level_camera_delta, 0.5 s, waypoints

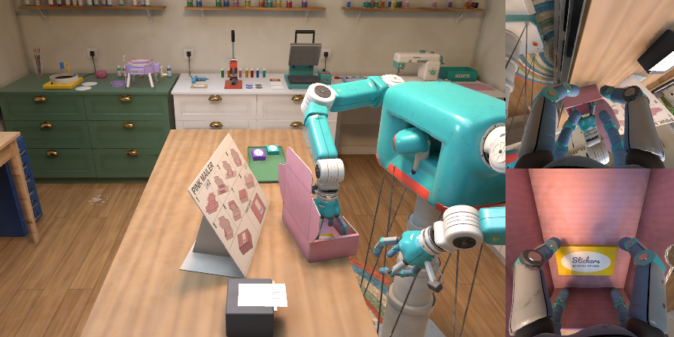R 225 729 1065, 0 100 1, 87 0 -49, 105, tips 0 -60 124, 60 0 123, 0 59 123, -59 0 123. L 326 625 792, -46 77 45, -53 17 -83, 44, tips 0 29 123, 29 0 123, 0 -29 123, -29 0 123. Base. Camera 773, 0 43 90, 100 -1 0

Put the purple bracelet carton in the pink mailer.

R488412563501510501514t500494500i505500500m500507500r494500500 L501500500500500500501t500500500i501500500m500499500r499500500 B500500499
